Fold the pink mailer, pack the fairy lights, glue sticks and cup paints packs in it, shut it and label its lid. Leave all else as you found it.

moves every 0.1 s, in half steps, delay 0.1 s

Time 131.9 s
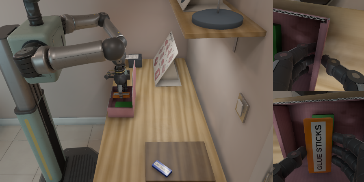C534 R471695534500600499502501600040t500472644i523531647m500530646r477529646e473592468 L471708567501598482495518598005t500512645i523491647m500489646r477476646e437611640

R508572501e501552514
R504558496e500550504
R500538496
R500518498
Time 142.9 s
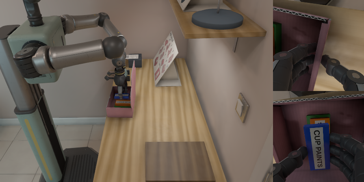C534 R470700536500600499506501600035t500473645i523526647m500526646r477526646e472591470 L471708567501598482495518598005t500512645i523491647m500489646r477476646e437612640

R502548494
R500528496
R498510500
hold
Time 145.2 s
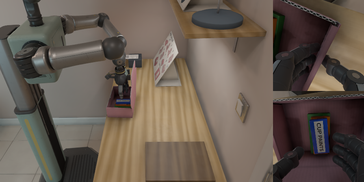C534 R471696535500600500507500600050t500465645i523533646m500533647r477533646e473591469 L472708567504598482479518596006t500512645i523495646m500489647r477476646e436613640

R498498496
hold
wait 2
R453500480506512494500t500503500i500497500m500497500r500497500 L498498498500502500500t500497499i500501500m500504499
R411502463515524487500t500506500i500493500m500493500r500493500 L498498498500506500500t500500499i500501500m500501500
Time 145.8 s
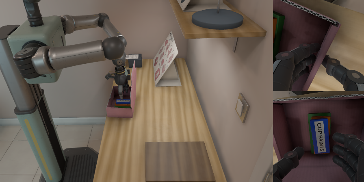C534 R471696535500600500507500600050t500465645i523533646m500533647r477533646e473591468 L472708567504598482479518596006t500512645i523495646m500489647r477476646e436613640

R395502456519528483500t500510500i500490500m500490500r500494500 L498498498502508500500t500501500i500499500m500499500r500499500
R395502458519528483500t500504500i500495500m500495500 L498498498502508500500t500501500
R399504460519528483500t500504500i500495500m500495500r500495500e501518508 L498498500500508500500t500501500i500499500m500499500r500498500
R403512461517528485500t500501500i500499500m500499500r500499500e499506540 L498494500498510500500t500501500i500498500m500498500r500498500
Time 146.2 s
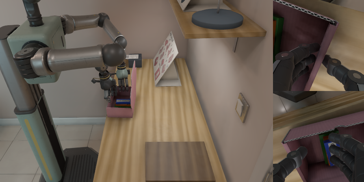C534 R451696527512599511525486596036t500472645i523525646m500526647r477527646e473595460 L472708567503599483484517597009t500514645i523493646m500487647r477476646e437612640

R431536463513520491500t500504500i500498500m500498500r500498500e501524540 L498468500496516500500t500505499i500494499m500495499r500495500
R463558463506512494500t500502500r500498500e503552512 L500442502494522502500t500511499i500486499m500491499r500491500
R490566467t500501500r500499500e502562476 L509448509484516501500t500513500i500486500m500488500r500488501
R514562471t500504499i500497499m500497499r500497499e500552446 L517472519472506500500t500510500i500486500
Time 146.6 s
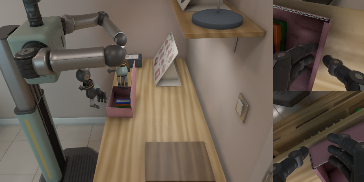C534 R435703519521596518539475589032t500474645i523524646m500524647r477525646e473601467 L472702567500598480496520598017t500518645i523488646m500484646r477471646e436609641

R528540480t500500501i500501500m500499500r500501500e501528436 L520494528464498499500r500495500
R533512486t500503500i500499500m500498500r500499500e501502440 L520504530464494497500i500495500r500499500
R535500489t500506499i500497500m500497500r500498500e500492444 L511506519478496498500r500501500
R535500487t500500501i500500501m500501500r500500501e498492450 Lr500502500
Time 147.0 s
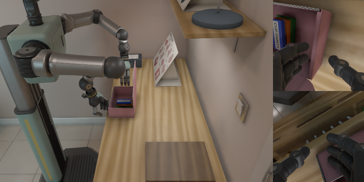C534 R441712515522596518539474588029t500475645i523523646m500522646r477523646e473607456 L477698572501590457497543590035t500527645i523475646m500474647r477463646e424609651

R533498484502500500500t500499500e494490453 L500498496r500503500
R527494482r500502501e495486456 Lr500503500
R498478470502502502500i500501500 Lr500504500
R473460458506504506500t500499500
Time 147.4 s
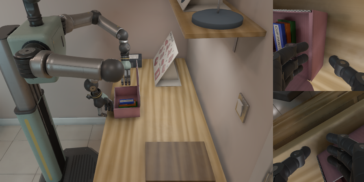C534 R448712512522596519539474588028t500476645i523522647m500523646r477523647e472605446 L477699573501589455497545589036t500528645i523474646m500474647r477465646e422610651

R487446459515512515500 Lr500504500
R515440467524520524500
R532436472530522528500 Lr500503500
R542426473534526533500e401470348 Lr500503500
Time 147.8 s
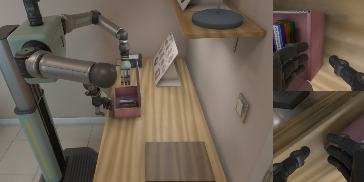C534 R448700503512595529552469580029t500476645i523523647m500523646r477523647e461597414 L477699573501589455497545589036t500528645i523474646m500474647r477469647e422610651

R550420474539530537500e390478365 Lr500504500
R560418476543532539500e394494394
R568422477543532539500e412504421 Lr500503500
R576434482541530539500e443512454
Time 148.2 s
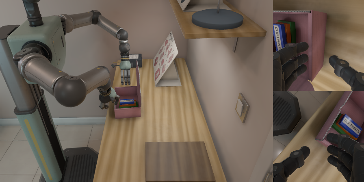C534 R459684499498586551573466559029t500476645i523523647m500523646r477523647e443594394 L477699573501589455497545589036t500528645i523474646m500474647r477472646e422610651

R585442486541530541500e472512478
R589450491541530539500
R591452493539530537500
R591452493539530537500
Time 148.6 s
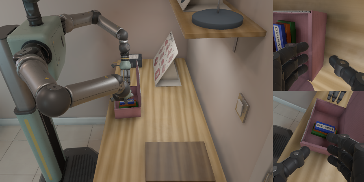C534 R478671496490564576592477531029t500476645i523523647m500523646r477523647e434597387 L477699573501589455497545589036t500528645i523474646m500474647r477474646e422610651

R584454500537528535500
R566464527530524528500
R545474548523518520500
R521486538
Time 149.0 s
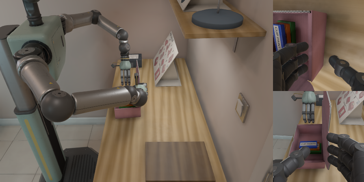C534 R496661497494540592600497508030t500476645i523523647m500523646r477523647e437603389 L477699573501589455497545589036t500528645i523474646m500474647r477474646e422610651

R505496514504504502500
hold
hold
hold
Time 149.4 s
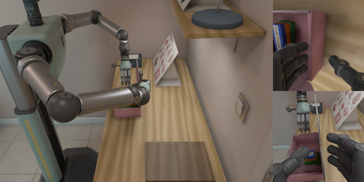C534 R500659502496534594600501504030t500476645i523523647m500523646r477523647e439606391 L477699573501589455497545589036t500528645i523474646m500474647r477474646e422610651

hold
R498498502 L500500502
hold
hold
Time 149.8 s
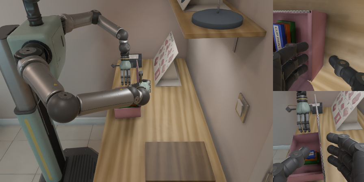C534 R500659502496534594600501503030t500476645i523523647m500523646r477523647e439606391 L477699573501589455497545589036t500528645i523474646m500474647r477474646e422610651

R498500506i500499500r500499500 L496500500500498498500
R498500532500496498500t500503500i500496500m500497500r500496500e527496520 L494508498500494498500
R499498560500494498500t500504500i500495500m500496500r500495500 L490516497500490500500
R501498572500494498500t500504500i500495500m500496500r500494500 L492520497
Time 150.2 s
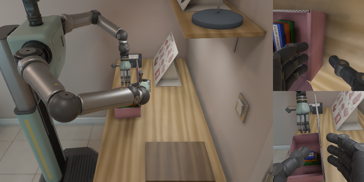C534 R499659505495534594600501505029t500476645i523522647m500523646r477522647e441606392 L477700573503589455495545589036t500528645i523474646m500474647r477474646e421611652

R501500572500496500500t500504500i500494500m500496500r500494500 L496516500
R498498550500496500500t500504500i500495500m500496500r500494500 L498508500
R498498526t500504500i500494500m500496500r500494500 L498506500500498500500
R499498510t500504500i500494500m500496500r500494500
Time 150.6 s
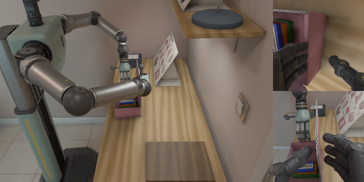C534 R500659519492534594600501509020t500480645i523516647m500518646r477516647e449607400 L476703573504589454493546589037t500528645i523474646m500473647r477473646e421612652

Rt500504500i500494500m500496500r500494500 Li500501501m500502500
Rt500504500i500494499m500496500r500494499 Lr500502500
Rt500504500i500494499m500496500r500494499
Rt500504500i500495500m500495500r500495500 Lm500502500
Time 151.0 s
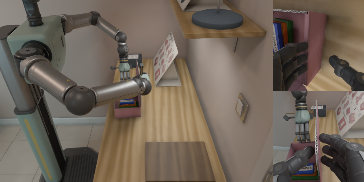C534 R500659521492534594600500509010t500485645i523508647m500513646r477508647e450607401 L476703573504589454492546588037t500528645i523474646m500473647r477473647e420612652

R496500500500500496500t500504500m500495500
R490500499502500476500t500502500m500495500 Lr500502500
R484502499503500454500t500499500i500500499m500495500r500500499
R480504498504500444500t500501500i500498499m500501500r500499500e481498481
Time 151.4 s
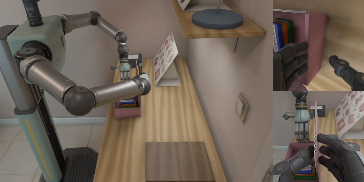C534 R499659520494534594599493509003t500487645i523506647m500508647r477505647e449607400 L476703573504589454492546588037t500528645i523474647m500473647r477473647e421612652

R480508498504498444500t500509496i500493497m500498498r500495498 Lr500502500
R482508499504498444500t500517492i500488495m500494496r500491496
R482512499504500444500t500522489i500484493m500491496r500489495
R482514499504500444500t500520490i500482492 Lm500502499
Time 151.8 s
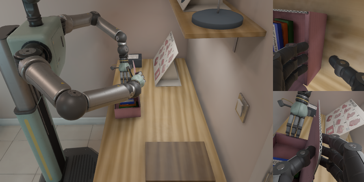C534 R495660520508530595588453508000t500488645i523509648m500506645r477501645e444608395 L476702572504589454492546588037t500528645i523474647m500474647r477474647e421612652

R484518499504500442500i500480491r500495497
R488520499504500442500e492520497
R488524499502498442500 Lm500502500r500502500
R490526499502498442500
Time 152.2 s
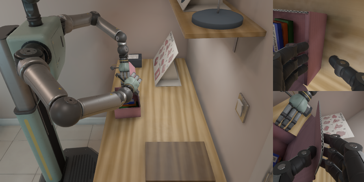C534 R492661520519519596561421504000t500489644i523510648m500505645r477500644e440612392 L476702572504589454492546588036t500528645i523474647m500475646r477474647e421612652

R492526499502500444500t500517491m500492496r500492496
R494528502502500444500 Li500499500m500501500
R494528502502500444500
R496528502504500444500i500483492r500489495e513532519
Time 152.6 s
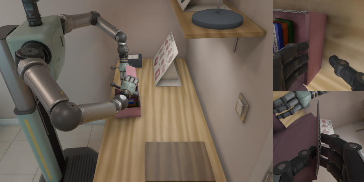C534 R491664519525507597522402501000t500490644i523508647m500506645r477502645e439618393 L476702572504589454492546588035t500528645i523474647m500475646r477474647e421612652

R498528502504500444500
R500528502502498444500 Lm500500501r500502500
R502528502502498444500
R502528502504500446500i500484493r500487494
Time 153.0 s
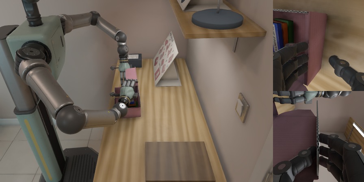C534 R490667519525492596479402498000t500490644i523507647m500506645r477503645e441625397 L476702572505589454492546588035t500528645i523474647m500475646r477474647e421612652

R502528502504500450500
R500522502500498468500 Lm500500501r500503500
hold
Rt500516492i500486494r500485493
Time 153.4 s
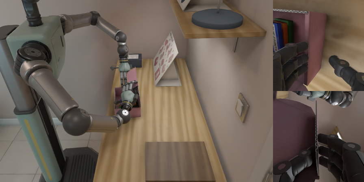C534 R491670519521481596446416495000t500490644i523506647m500506645r477504646e443632402 L476702572505589454492546588036t500528645i523474647m500475646r477474647e421612652

hold
R498512502497500508500t500512494i500489495m500494497r500488495 Lm500499501
R498506502496500528500t500504498i500496498m500498499r500496498e501484492 Lr500503499
R496498502492498550500t500499500i500501500m500501500r500499500
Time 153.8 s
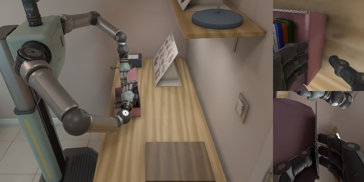C534 R491670519521481596447415495000t500490644i523506647m500506645r477504646e443632401 L476702572505589454492546588035t500528645i523474647m500475646r477474647e421612652

R494492502491498562500r500500499
R494490502493500562500t500499500i500501500 Lm500499501
R496486502493500564500t500498500m500500499r500499499
R498486502493500564500t500496500i500502499m500502499r500501499e493462481
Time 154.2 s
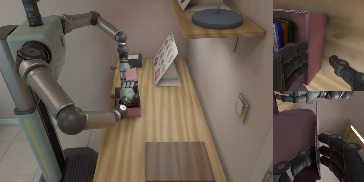C534 R490668519526494596483401498001t500489644i523509648m500508646r477508647e441625396 L476702572505589454492546588036t500528645i523474647m500474647r477474647e421612652

R500486500493500562500t500493500i500508499m500507500r500507499e499458486
R502484496493500560500t500489501i500514499m500513501r500513500 L496500506502498502500
R506484476494500552500t500487500i500517498m500517501r500518499 L484472525495484510500
R506484452495500542500t500488501i500513500m500513501r500514501 L475440544489466519500
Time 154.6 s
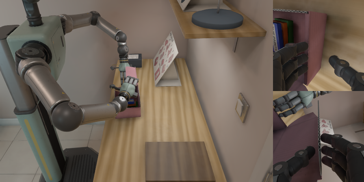C534 R490665519525510596529404502013t500484644i523515647m500514645r477514646e439617392 L476702573504589454492546588037t500528645i523474647m500473647r477474647e420612652

R506490426496502532500i500506500m500507500r500507500 L488424547483448535500m500501499r500499500
R507494414494504528500t500496501m500502501r500502501 L507428539478438548500
R514500421485506543500t500498500 L524434530476432554500e492486505
R518502441477510560500e489458489 L528440526476432554500r500498500e492488503
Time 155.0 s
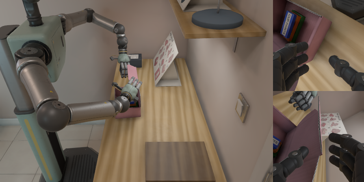C534 R492663505522520595554416505035t500473645i523526646m500526646r477526646e430611385 L474688582502583444451549572036t500528645i523474647m500474647r477476646e410608658

R519502455473512570500 L530440528474432554500e490494505
R519502457470514572500 L528440530474430556500
R517504459470514572500 L528442526476430556500
R517508465473512570500 L533450517476434550500
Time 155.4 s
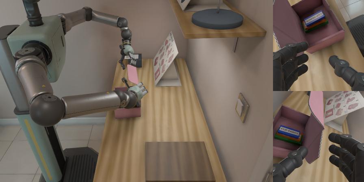C534 R496665493512547588588454512036t500472645i523526646m500526647r477526647e430602384 L481675588502571429407528525036t500528645i523474647m500474647r477474646e407606659

R523522492478510556500 L553482492483454535500
R526538522483506539500 L568514471491478519500
R518532523490502521500 L548520472497492508500
L515508489
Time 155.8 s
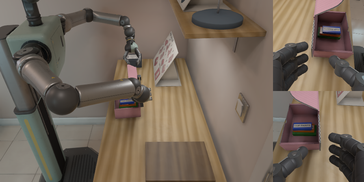C534 R501670492495562578599496510036t500472645i523526646m500526647r477526647e442599393 L492670587509563423401502490036t500528645i523474647m500474647r477474646e411609657

L494496498
hold
hold
hold
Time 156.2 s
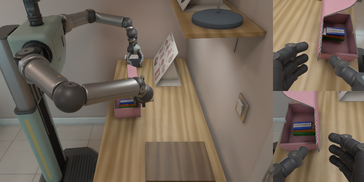C534 R501671493493563577600499510036t500472645i523526646m500526647r477526647e444599394 L494671586510563423401501489036t500528645i523474647m500474647r477474646e412609657

R504502500 L504502500
R504502498 L502502498
hold
hold
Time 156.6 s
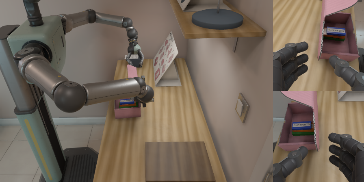C534 R503672493493563577600499510036t500472645i523526646m500526647r477526647e444599395 L495671586509563423401501489036t500528645i523474647m500474647r477474646e413609656

hold
hold
R494516522500498498500t500503500i500497500m500496499r500497500 L500516480500502498500t500497500i500503500m500503500r500502500
R491532541500498496500t500505500i500496500m500494499r500495500e525512520 L501532460500504496500t500495500i500505500m500505500r500504500
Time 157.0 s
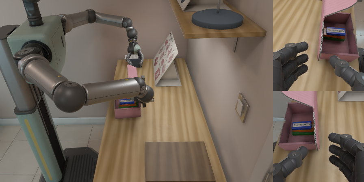C534 R502672492493563577600499510036t500472645i523526646m500526647r477526647e444599395 L495671586510563423401501489036t500528645i523474647m500474647r477474646e413609656

R491538545500498496500t500505500i500496500m500494500r500495500e526514524 L501538454500504496500
R491532537500496496500t500505500i500496500m500495500r500495500 L503532460500504496500t500495500i500505500m500505500r500504500
R492518521t500505500i500496500m500496500r500495500 L500518476t500495500i500505500m500505500r500504500
R495504508t500505500i500496500m500495500r500495500 L497504490t500495500i500505500m500505500r500504500
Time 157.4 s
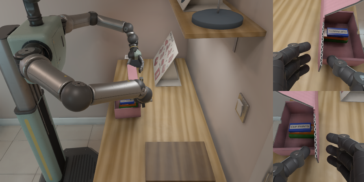C534 R501679501493563577599496512026t500476645i523522646m500521647r477521647e449602399 L495679577509563423400504492027t500523645i523478647m500479647r477477646e417613654

Rt500505500i500496500m500495500r500495500 Lt500495500i500505500m500505500r500504500
Rt500505500i500496500m500495500r500495500 Lt500495500i500505500m500505500r500504500
Rt500505500i500496500m500495500r500495500 Lt500495500i500505500m500505500r500504500
Rt500505500i500496500m500495500r500495500 Lt500496500i500505500m500505500r500504500
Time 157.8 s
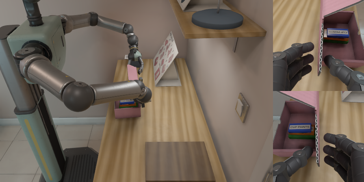C534 R500680502493563577599496512014t500482645i523517646m500515647r477515647e449602400 L495679576509563423400504492014t500517645i523485647m500485647r477482646e417614654

Rt500505500i500496500m500495500r500495500 Lt500496500i500505500m500505500r500504500
Rt500505500i500496500m500495500r500495500 L498498500t500496500i500505500m500505500r500504500
R496498500500502500500t500505500i500496500m500495500r500495500 L498498500500498500500t500496500i500505500m500505500r500504500
R494500500500506500500t500505500i500496500m500495500r500494500 L496498500500496500500t500496500i500505500m500505500r500504500
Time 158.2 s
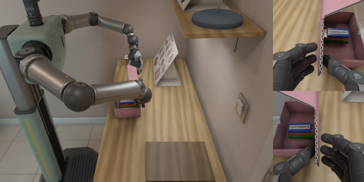C534 R500680502493563577599496512005t500487645i523513646m500510647r477510647e449602400 L495680576509563423400504492006t500514645i523489647m500490647r477486646e417614654

R490500501500518498500t500505500i500496500m500495500 L490500497500484498500t500495500i500505500m500505500r500504500
R484502501500530498500t500500499i500496500m500500499 L484500495498470498500t500501500m500501500r500504500
R478502502502536498500t500500499i500495500m500500499r500499499 L479498492498464498500i500501499r500504500e446500524
R478502504502538498500i500495500 L479498492498464498500r500504500e450494520
